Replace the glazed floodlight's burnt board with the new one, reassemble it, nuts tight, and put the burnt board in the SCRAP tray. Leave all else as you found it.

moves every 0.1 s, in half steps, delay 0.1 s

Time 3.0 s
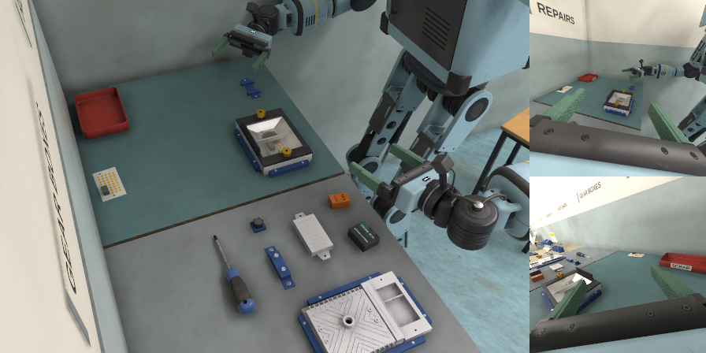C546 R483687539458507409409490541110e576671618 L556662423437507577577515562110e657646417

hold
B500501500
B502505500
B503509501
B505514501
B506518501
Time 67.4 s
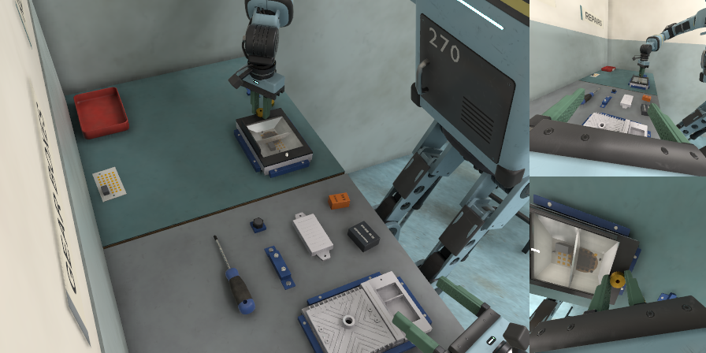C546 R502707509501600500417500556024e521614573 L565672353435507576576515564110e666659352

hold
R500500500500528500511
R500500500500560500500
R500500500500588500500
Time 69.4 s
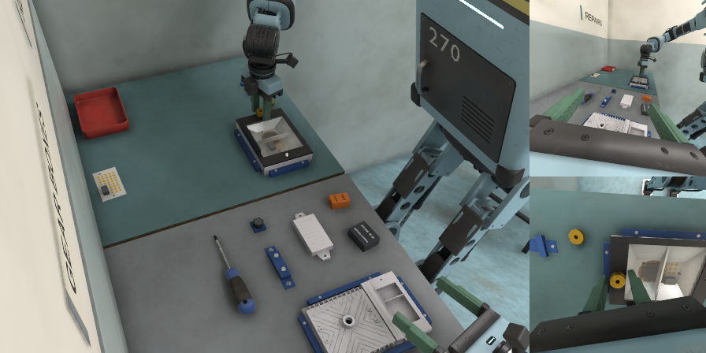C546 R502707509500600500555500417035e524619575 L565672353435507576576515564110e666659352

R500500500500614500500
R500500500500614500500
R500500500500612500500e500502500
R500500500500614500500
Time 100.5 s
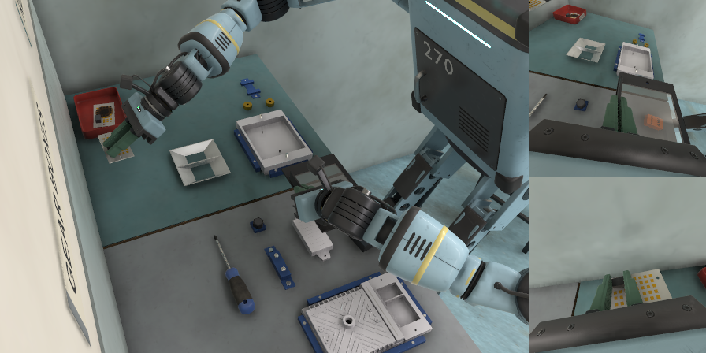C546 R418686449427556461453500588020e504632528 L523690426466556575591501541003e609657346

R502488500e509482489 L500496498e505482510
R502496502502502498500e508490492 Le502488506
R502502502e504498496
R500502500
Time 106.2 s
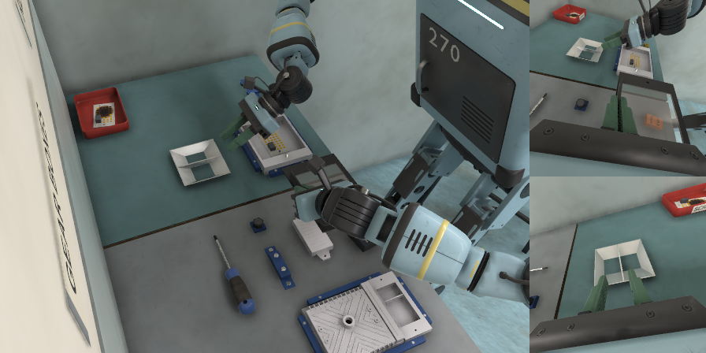C546 R478703474425557467459500591035e525641563 L523690426466556575591501541003e610653348

R453502487e483494477
R472500494
R488500497
hold
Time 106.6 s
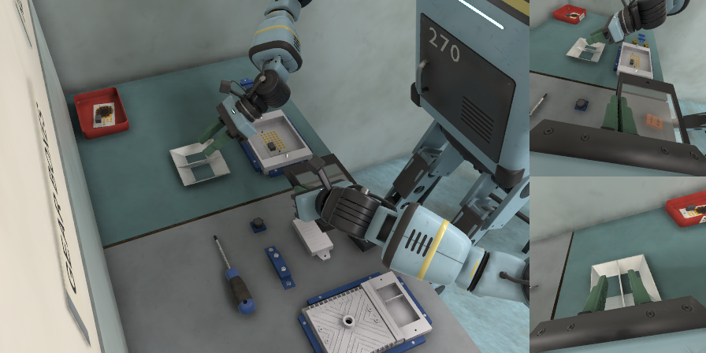C546 R466704471425557467460500592035e521640558 L523690426466556575591501541003e610653348

hold
R498510500500500500486
R494522496
R492530496
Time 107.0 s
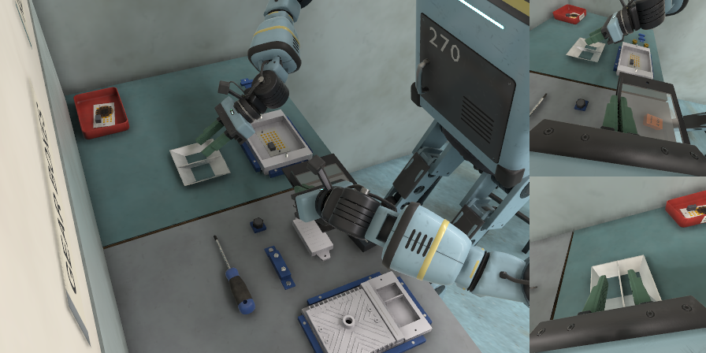C546 R466705471425558467460500592031e521640557 L523690426466556575591501541003e610653348

R494534496500500502500
R498532498
R500526500
R500518500
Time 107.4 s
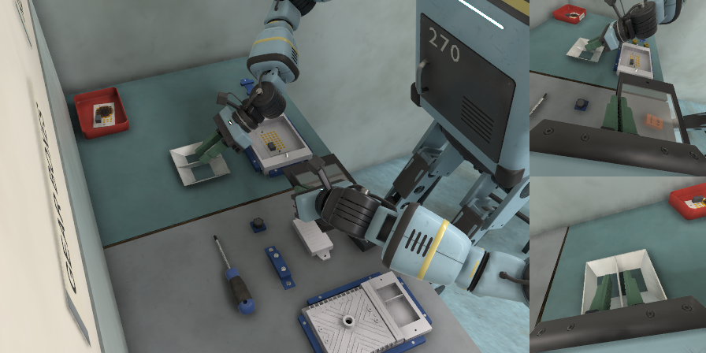C546 R465712470425557467460500592021e522644554 L523690426466556575591501541003e610653348

R500514500
hold
hold
hold
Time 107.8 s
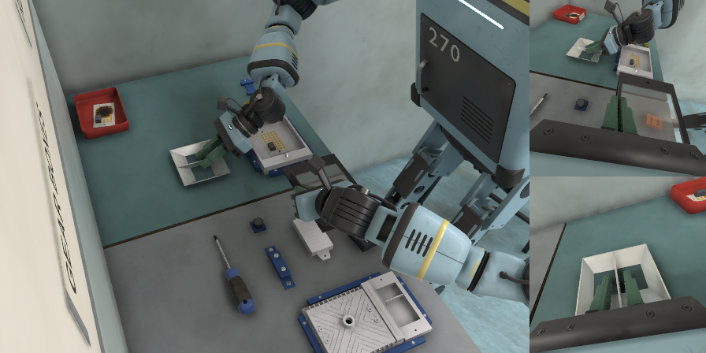C546 R465715470425557467460500592021e523646553 L523690426466556575591501541003e610653348

R500500500500500500478
hold
hold
hold
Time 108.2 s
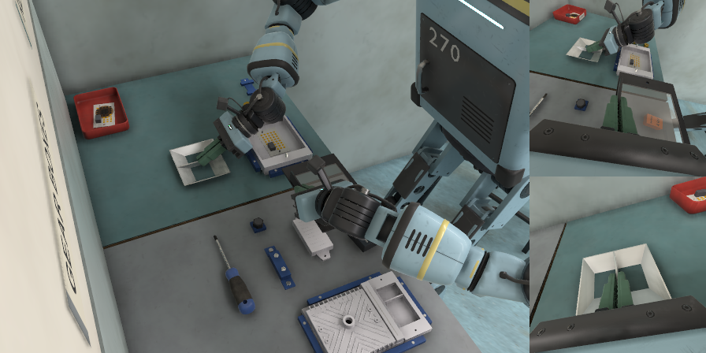C546 R465715470425557467460500592002e523646553 L523690426466556575591501541003e610653348

R500492500
R502476500
R516462507
R541458520
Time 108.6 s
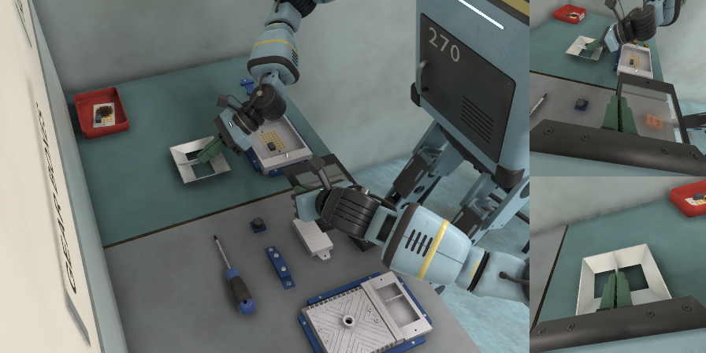C546 R465711470425557467460500592001e522645554 L523690426466556575591501541003e610653348

R566460528
R582464536
R590470539
R592476539e525482547
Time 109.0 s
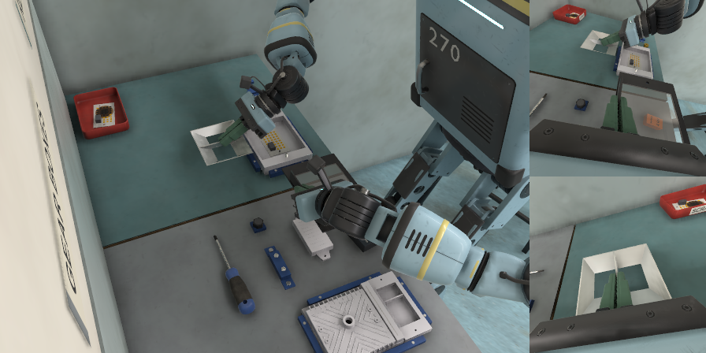C546 R481703477425557467460500592001e525641564 L523690426466556575591501541003e610653348

R592482539
R592486541
R584494535500498500500
R572504530
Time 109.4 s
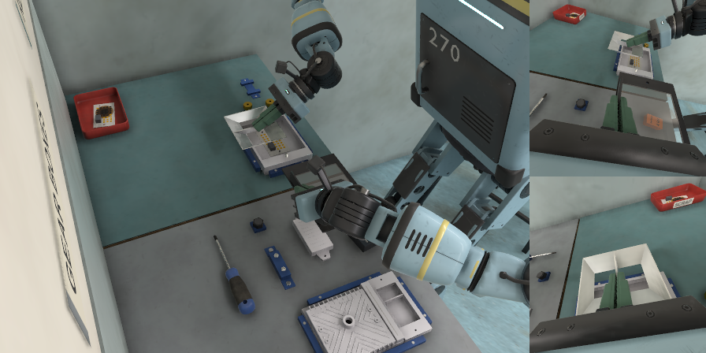C546 R501699487425557467460500592001e532638574 L523690426466556575591501541003e610653348

R549514521
R525524511
R508522502
R502510500
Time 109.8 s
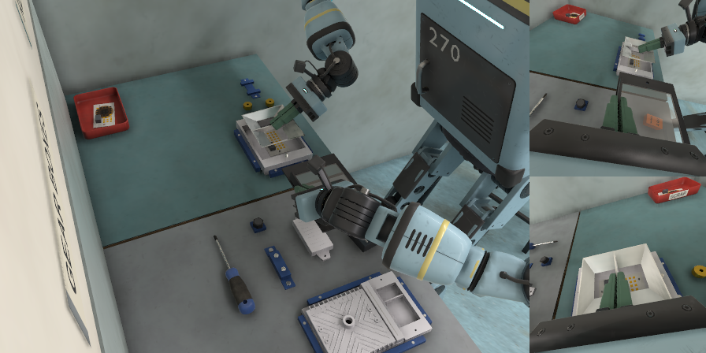C546 R510702491425557467459500591001e536639578 L523690426466556575591501541003e610653348

hold
hold
hold
R500510498
R502520496500502502500
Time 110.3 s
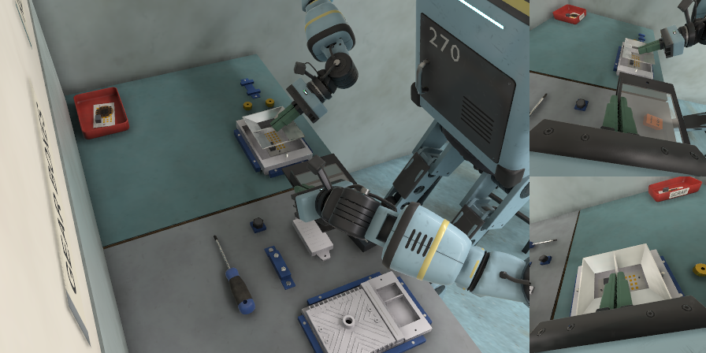C546 R510703491425557467459500591001e536639577 L523690426466556575591501541003e610653348

R502524498
R502526500
R500522500
R500518500
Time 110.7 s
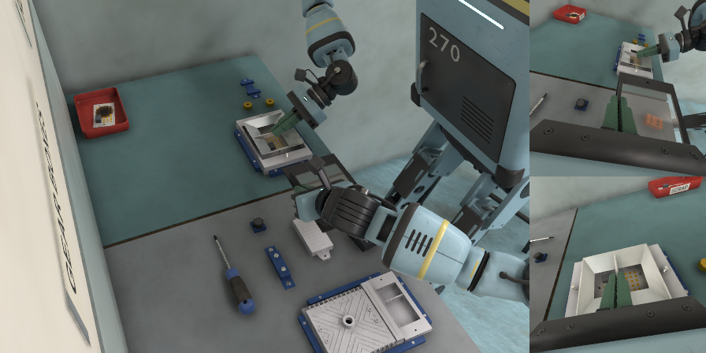C546 R511708490424557467460500592001e537643575 L523690426466556575591501541003e610653348

R500514500
R500512500
hold
hold
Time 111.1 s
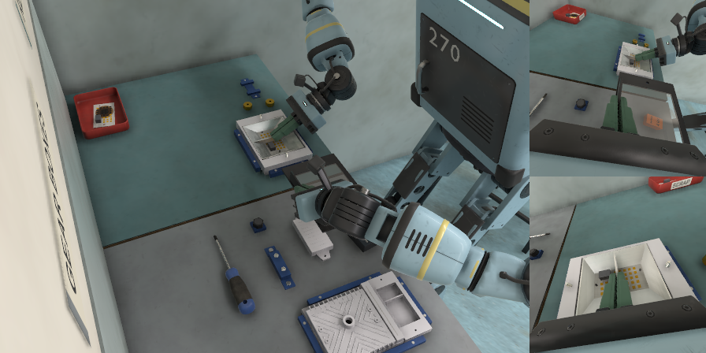C546 R510711490424556467460500592001e537644575 L523690426466556575591501541003e610653348

R502502500500500498540
R502502500500500498540
R500502500500500500538
hold
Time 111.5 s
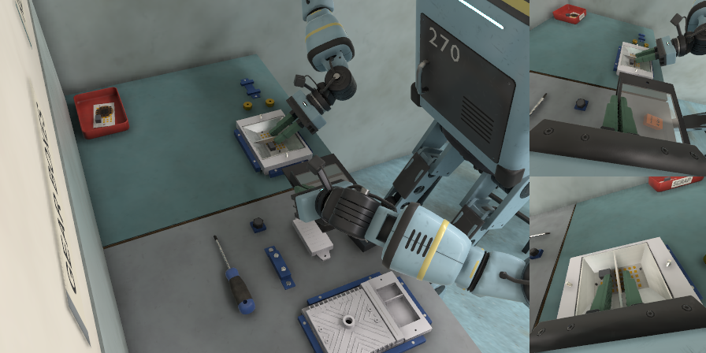C546 R511712490425557467460500592027e537644575 L523690426466556575591500541003e610653348

hold
hold
R500496500
R500482500e492488502
R498468504502500498500
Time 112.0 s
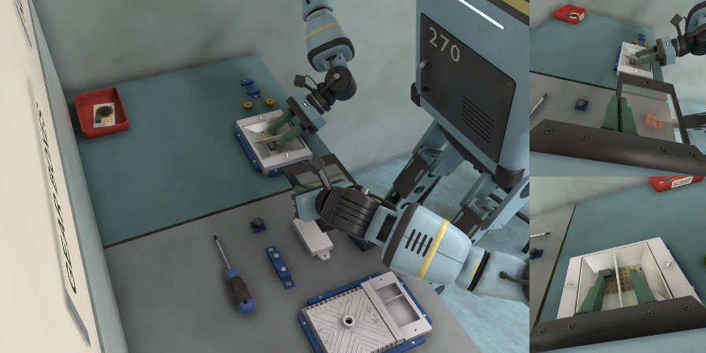C546 R511711490425557467460500592043e537644575 L523690426466556575591501541003e610653348

R491460517505500490500
R484460531509500479500 L498500502
R478470541512500471500 L493500516
R476482545514500467500 L488500533
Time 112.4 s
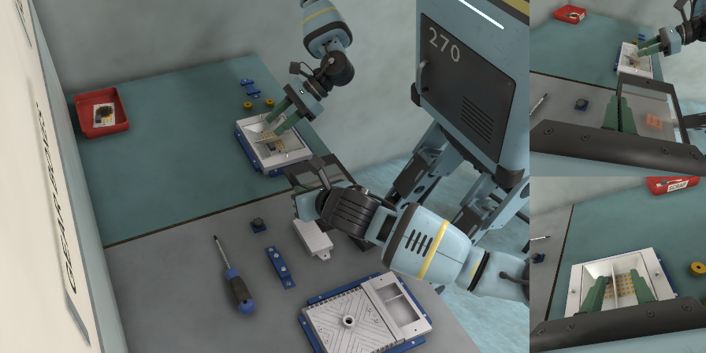C546 R509703494429564470460499592043e535635579 L523690426466556575591501541003e610653349

R477490549514500467500 L477502551
R479494549512500467500 L468504570
R477498551514500465500 L463504586
R477500551514500465500 L459504594502500500500
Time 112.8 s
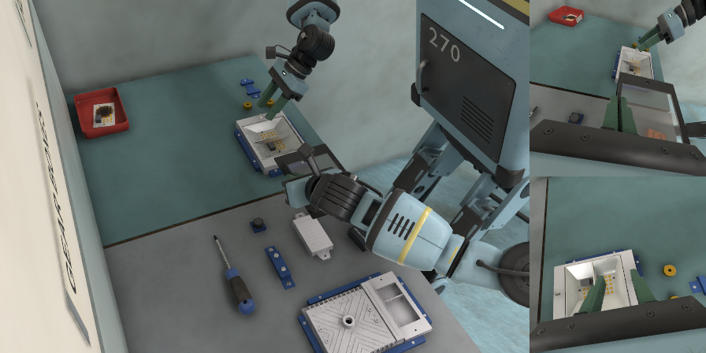C546 R503701504447582478460499592043e536621586 L518691437466556575591501541003e602655355

R479500549514502465500 L459506596
R479502549514502465500 L459506594
R479504549514500465500 L457508596
R481508549514500465500 L457510596
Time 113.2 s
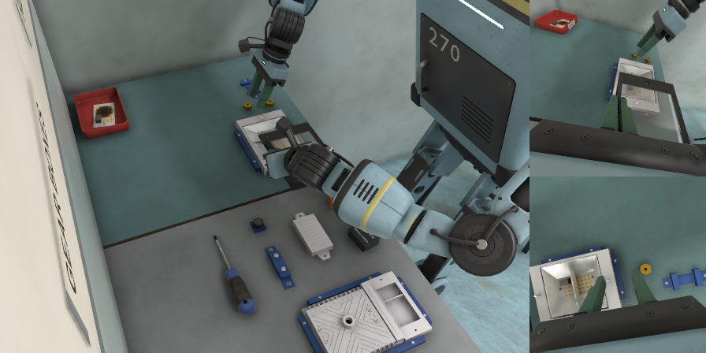C546 R498701515470595488460499592043e537615588 L509692458466556576591500541003e589657371

R482512545512500467500 L459514594
R484512539510500471500 L461518588
R488516529509500479500 L466520576
R493518518505500488500 L473524560502500500500
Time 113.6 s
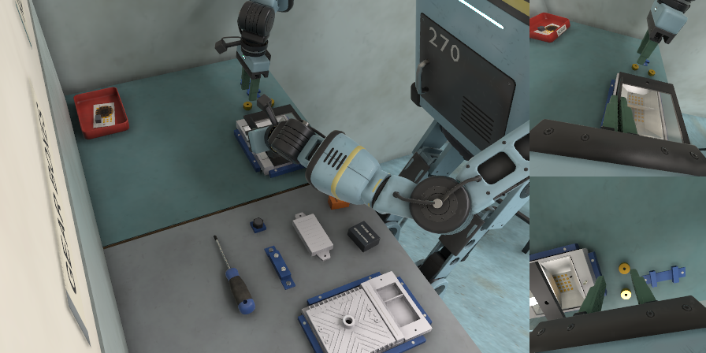C546 R493703525494600497460500592043e534615586 L499695479466556576591500541003e579656391

R499512510504500494500 L484528535
L495528512
L500518502
L502506500
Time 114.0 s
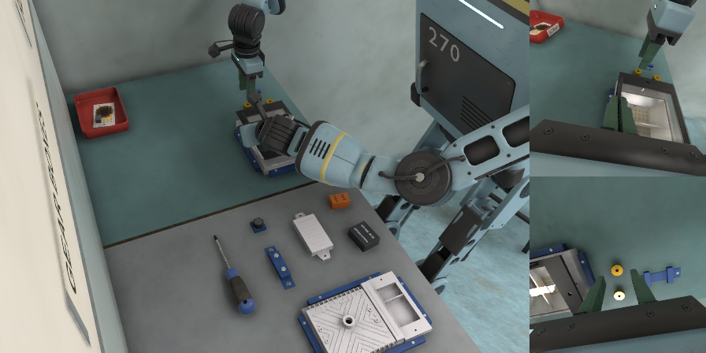C546 R492705528500600500460500592043e533616584 L495701488466555576591500541003e576656403

hold
hold
R502512500500498500500 L498508496500500498500
R502524500500494500500 L498516494
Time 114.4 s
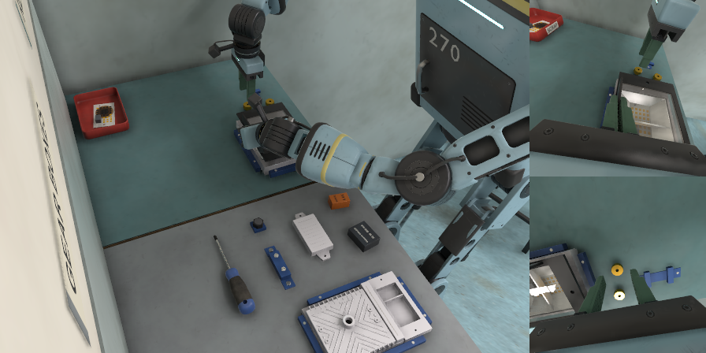C546 R493705528500600500460500592043e533616584 L495702488466555576591500541003e576656404

R502532500500494500500 L500518498502500498500
R502536500500496500500 L500516500
R502534500 L500512500
R500528500 L500508500
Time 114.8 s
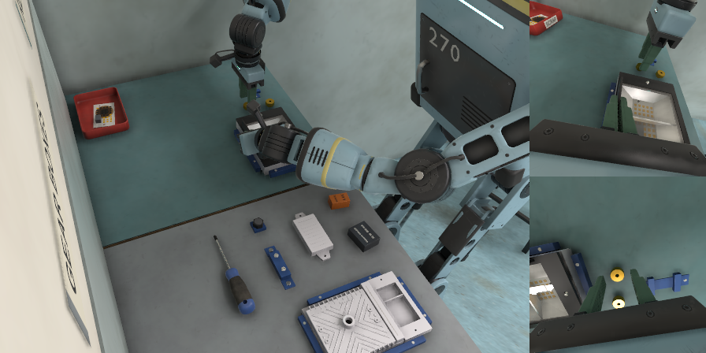C546 R493713528500600500457500590043e532619583 L495706487466555576591499541003e577657406

R498520500 L500506500
R500514500
R500508500
hold
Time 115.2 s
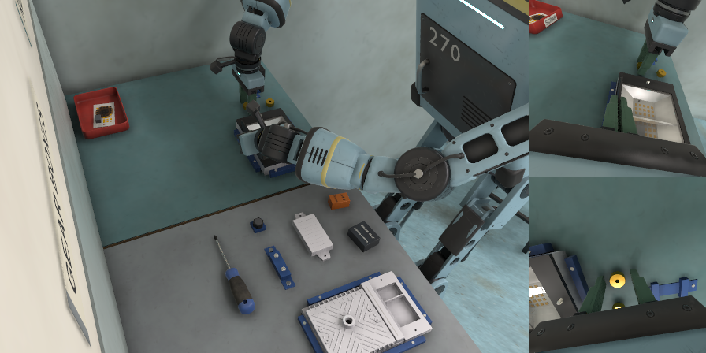C546 R493717528500600500457500590043e531621581 L495707487466556576591499541003e577657406

hold
hold
L500500500500500500500
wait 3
R500500500500500500460 L500500500500500500527
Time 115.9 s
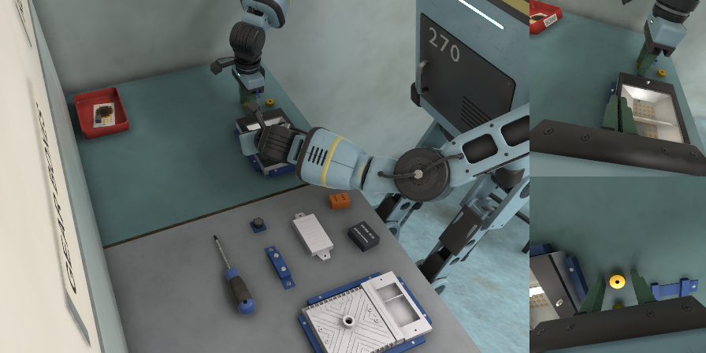C546 R493717528500600500457500590043e531621581 L495707488466556576591499541003e577657406

R500500500500500500460
R500500500500500500463
hold
R500494500 L500496500
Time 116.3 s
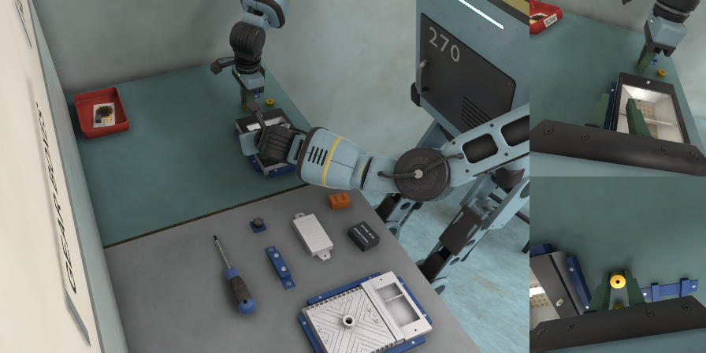C546 R493717528500600500457500590024e531621581 L495707488466556576591499541030e577657406

R502482500500498500500 L502482498502500500500
R504468494500494500500 L507472486
R511458479500484500500 L518466463
R518452465500476500500 L531464440498500500500
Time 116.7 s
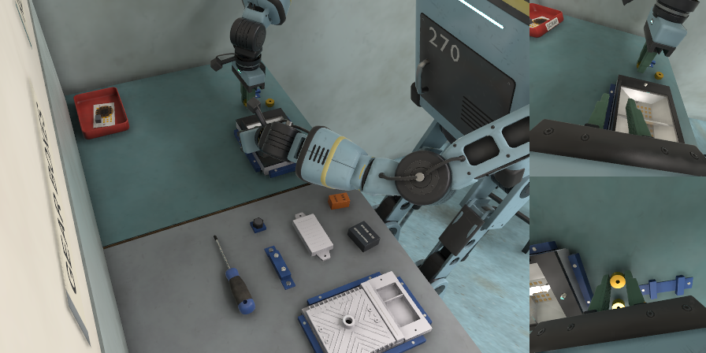C546 R493713527500600500455500589024e531620582 L495703486466555576591499541030e577657403

R522452457500472500500 L540466424
R524458455500468500500 L545470415
R524464455500468500500 L547474411
R522472459500470498500 L545476411
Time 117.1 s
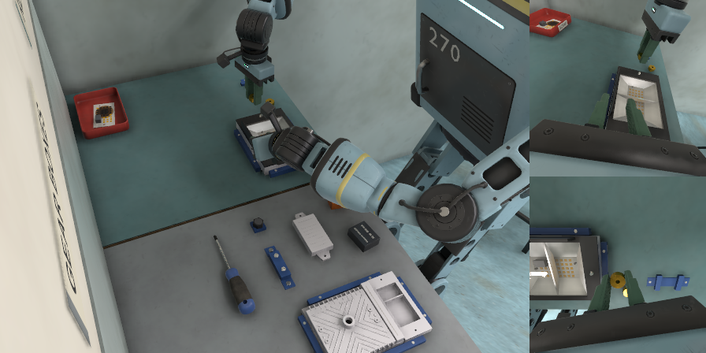C546 R498703518500600500437500578024e531618582 L504696471466556576591500541030e583658382

R518480465500474498500 L545476413498502500500
R515490473500482500500 L547478411
R507506484500490500500 L547480409
R504514492500494500500 L545482413
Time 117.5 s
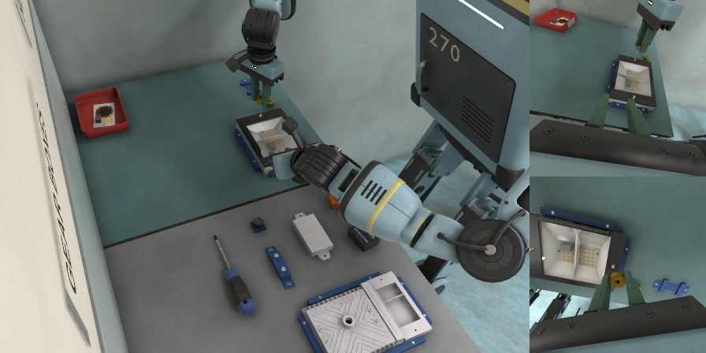C546 R502698511500600500423500564024e528619579 L514690451466557575591500541030e594656363

R502510498 L540484424
L533488436
L523492453
L516494469498500500500
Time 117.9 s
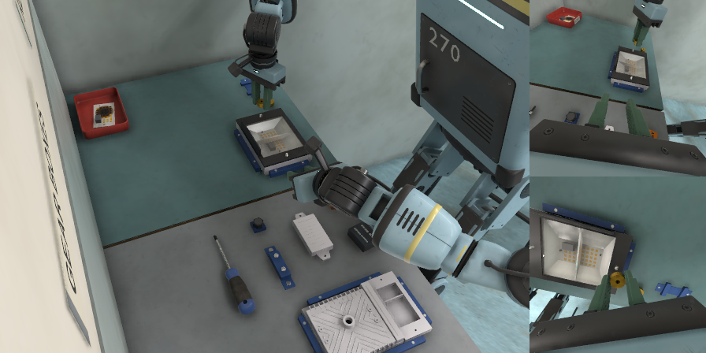C546 R503700510500600500421500562024e528620578 L523687434466557575591500541030e606653350

hold
L500500498
hold
hold
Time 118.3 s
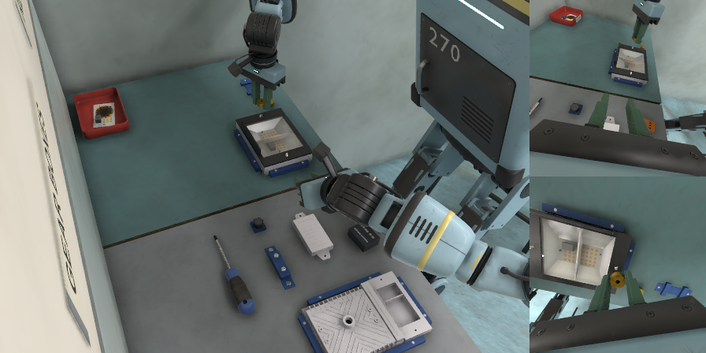C546 R503700510500600500422500562024e528620578 L526686430466557575591501541030e609652348

R500504496500504500500 L500500500
R498508492500508500500
R498516492500508500500
R498520496500506500500
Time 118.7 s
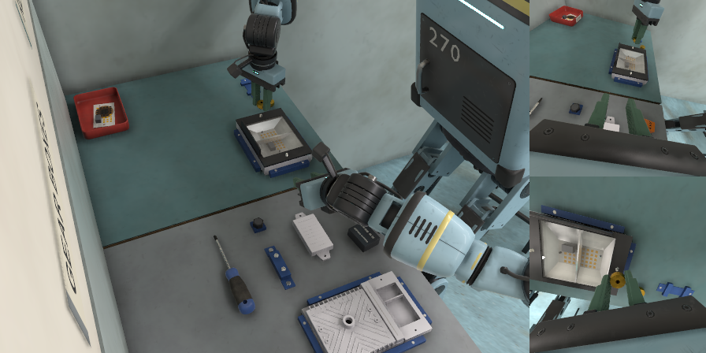C546 R503701509500600500424500564024e527621578 L526686430466557575591501541030e609652348

R500522498
R500520500
R500516500
R500512500
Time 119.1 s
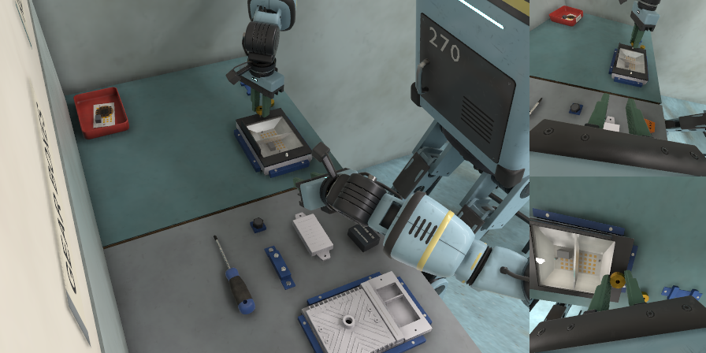C546 R502706509500600500425500567024e526623576 L526686430466557575591501541030e609652348

hold
hold
R500502498500530500500
R500502498500560500500
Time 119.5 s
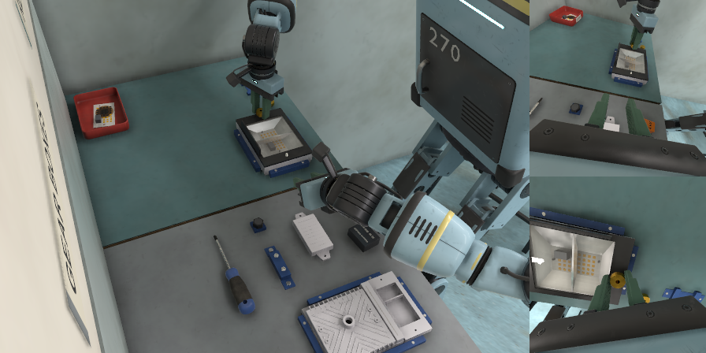C546 R502707509501600500425500566024e526623576 L526686430466557575591501541030e609652348

R500502498500584500500e500500500
R500502500500604500500
R500502498500612500500
R500502498500612500500
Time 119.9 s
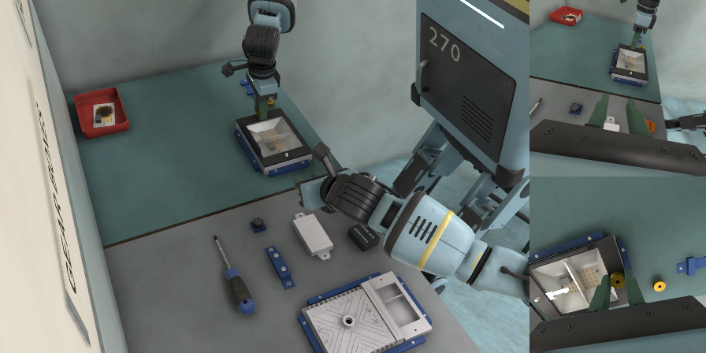C546 R502707509501600500477500597024e527624576 L526686430466557575591501541030e609651348

R500502498500612500500
R500502498500610500500
R500502498500612500500e500504500
R500502498500612500500
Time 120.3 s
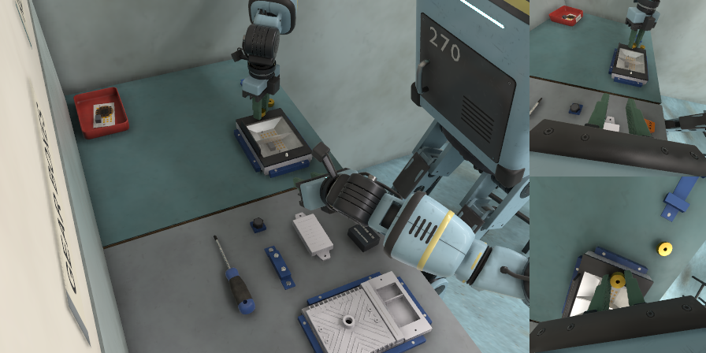C546 R502707509500600501558499582024e528626576 L526686430466557575591501541030e609651348

R500502498500612500500
R500502498500612500500
R500502498500612500500
R500502498498612500500
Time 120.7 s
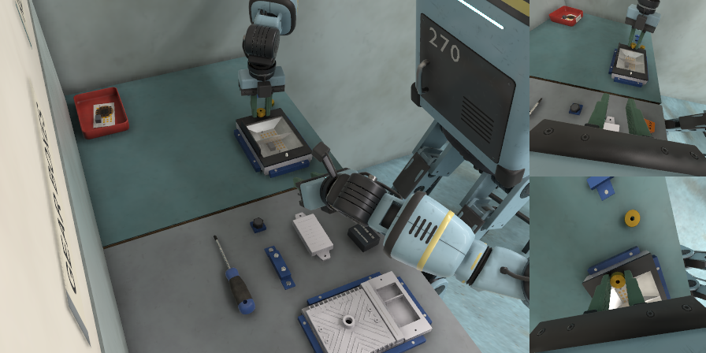C546 R502707509500600501600499510024e528627576 L526686430466557575591501541030e609652348

R498502498498612500500
R498502498500612500500e502504500
R498502498500612500500
R498502498500612500500
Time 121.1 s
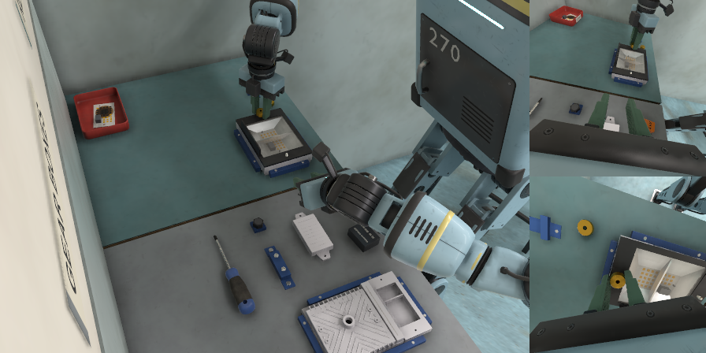C546 R502707509500600501573500432024e529629577 L526686430466557575591501541030e609652348

R498502500500614500500
R498502500498614500500
R498502500500612500500e504506500
R498502500500612500500
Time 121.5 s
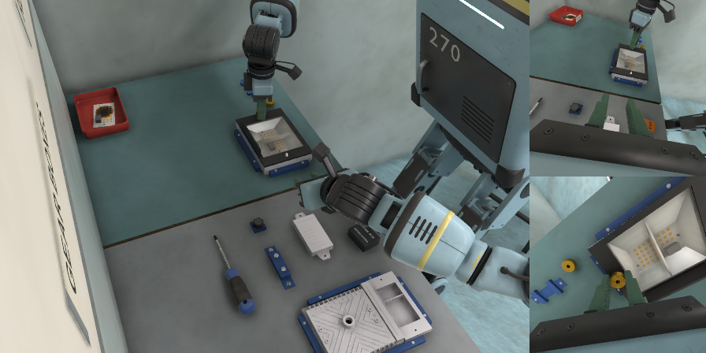C546 R502707509501600500496500400024e531631577 L526686430466557575591501541030e609652348

R498502500500612500500
R498502500500612500500
R498502500500612502500
R498502500500604500500e502506500
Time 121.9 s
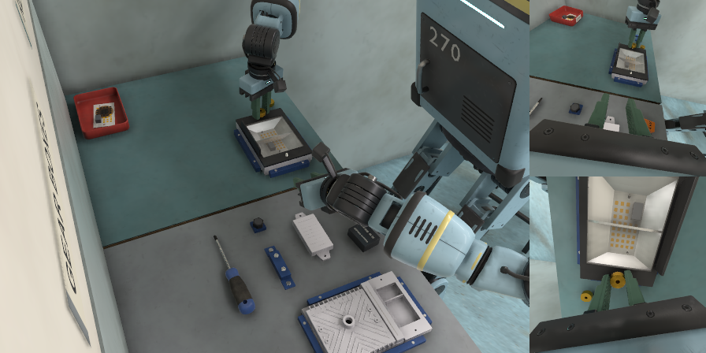C546 R502707509501600500422501437024e532633577 L526686430466557575591501541030e609651348

R500502500500564500500
R500502500500524500500
R500502500500504500500
hold
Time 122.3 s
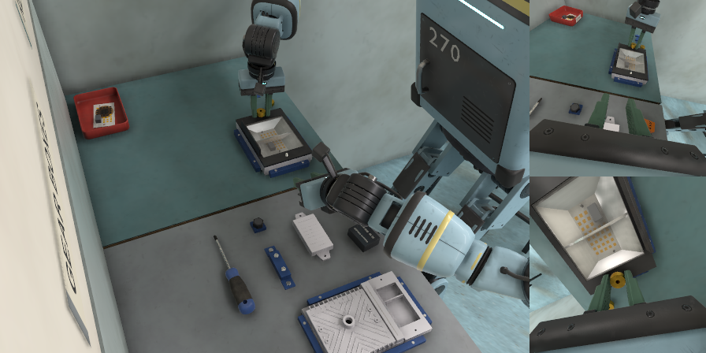C546 R502707509501600500402501482024e532634577 L526686430466557575591501541030e609652348

R500502500500494500510
R500502500500470500500
R498502500500440500500
R498500500500410500500
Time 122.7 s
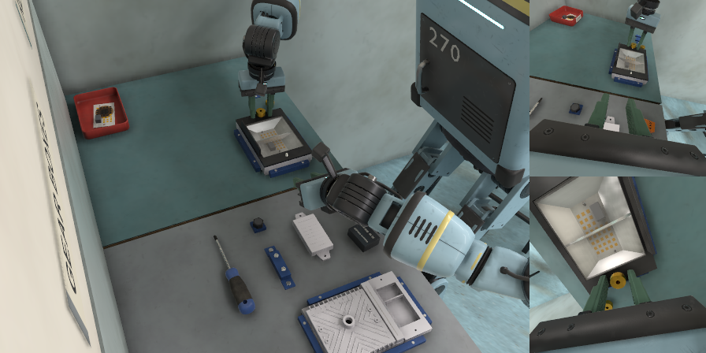C546 R502708508501600500404501473034e532634577 L526686430466557575591501541030e609652348

R500500500500390500500
R500498500500386500500
R500500500500382500500
R500500500500382500500e492484500
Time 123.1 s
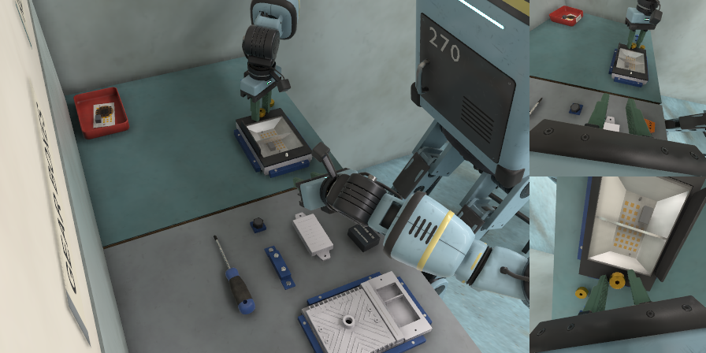C546 R502708508501600500449501414034e531632577 L526686430466557575591501541030e609652348

R500500500500382500500
R500500500500384500500
R500500500500382500500
R500500500500382500500
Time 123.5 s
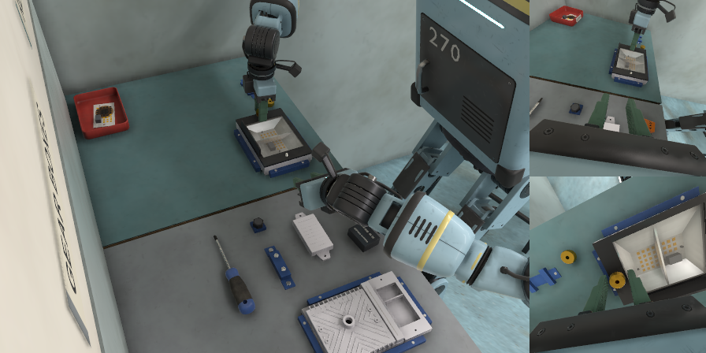C546 R502708508500600500535500406034e530630577 L526686430466557575591501541030e609651348

R500500500500382500500
R500500500500384500500
R500500500500384500500e492488498
R500500500500382500500
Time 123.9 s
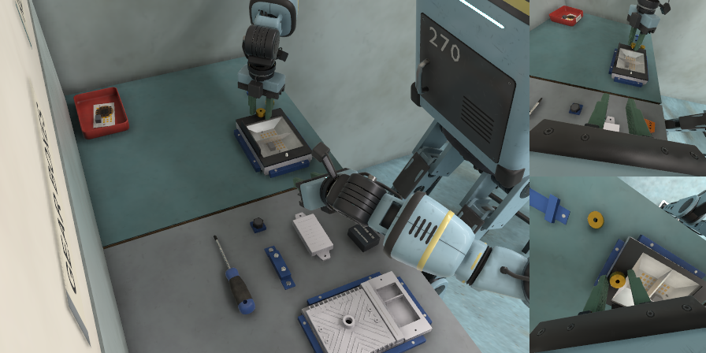C546 R502708508501600500595500470034e529629576 L526686430466557575591501541030e609651348

R500500500500382500500
R500500502500382500500
R500500500500382500500
R500500500500382500500
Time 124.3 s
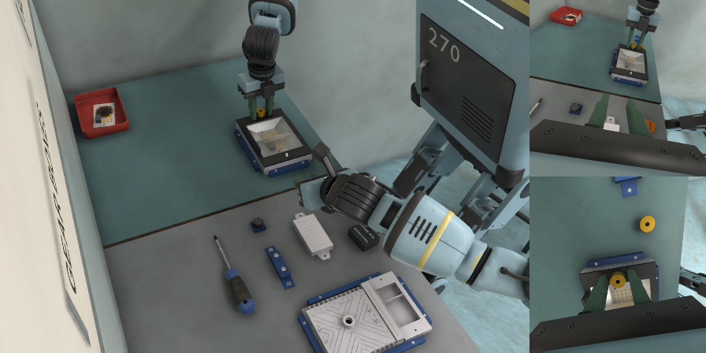C546 R502708509501600500583499556034e528627576 L526686430466557575591501541030e609652348

R500500500500384500500
R500500500500384502500e494488498
R500500500500382500500
R500498500500382500500
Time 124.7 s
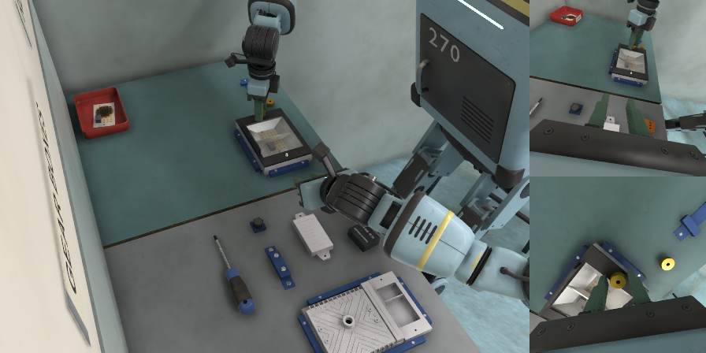C546 R502708509500600500509499600034e527625576 L526686430466557575591501541030e609652348

R500500500500392500500
R500500500500432500500
hold
hold
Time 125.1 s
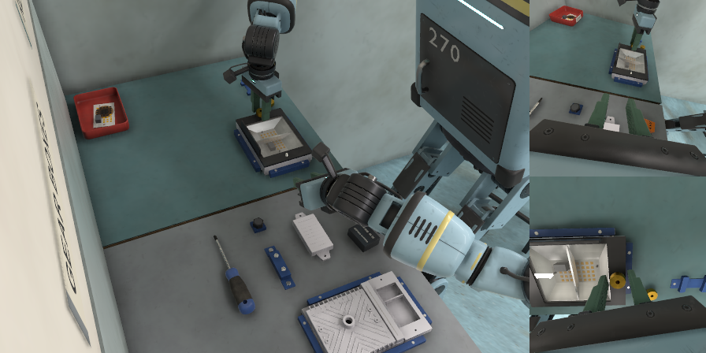C546 R502707509501600501439500580034e526624576 L526686430466557575591501541030e609652348

R500500500500500500500
hold
R500500500500506500465
R500500500500530500500
R500500500500560500500
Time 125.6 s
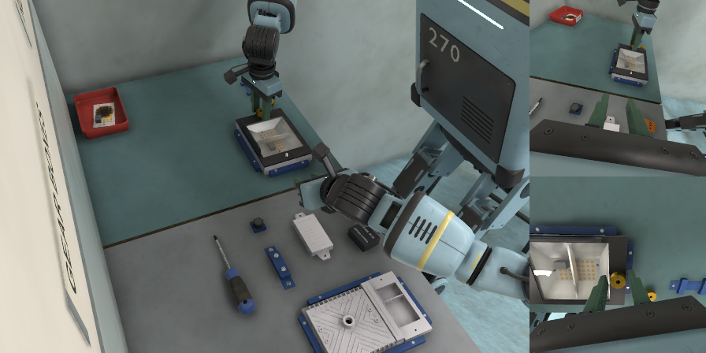C546 R502707509501600501439500580030e526624576 L526686430466557575591501541030e609652348

R500502500500588500500
R500502500500608500500e502502500
R500502500500616500500
R500502500500616500500
